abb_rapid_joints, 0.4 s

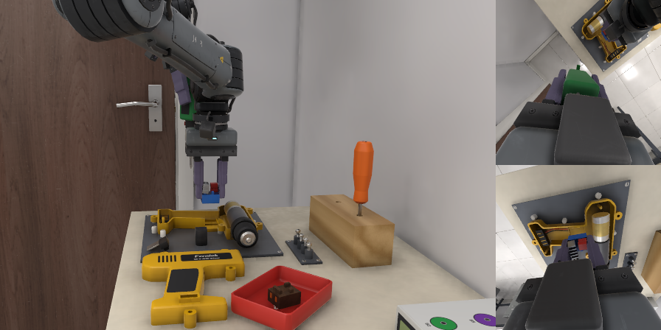R joints 3 12 -58 87 -40 -75 6, 216 6 69, -1 0 -100, 100 1 -1, 33. L joints -34 38 -11 138 -60 -58 48, 196 172 240, 20 -26 -95, -76 -65 1, 46. Torso joints 702. Base. Camera 126 -878 297, 18 96 -19, 98 -18 2
T_ROB_R: MoveAbsJ [2.7,12.3,-57.6,87.4,-39.6,-75.3,6.0], vmax, fine, tool0;
T_ROB_R: g_MoveTo 33.0;
T_ROB_L: MoveAbsJ [-33.8,37.5,-11.4,137.5,-60.4,-57.8,47.8], vmax, fine, tool0;
T_ROB_L: g_MoveTo 46.1;
Set_torso [702.1];
Set_base [0.0,0.0,0.0];

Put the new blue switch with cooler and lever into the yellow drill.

T_ROB_R: MoveAbsJ [4.8,13.3,-62.3,84.6,-35.5,-71.7,6.2], vmax, fine, tool0;
T_ROB_R: g_MoveTo 0.0;
T_ROB_L: MoveAbsJ [-33.9,37.6,-11.3,137.7,-60.6,-57.8,48.0], vmax, fine, tool0;
T_ROB_L: g_MoveTo 36.8;
Set_base [-0.1,0.0,0.0];
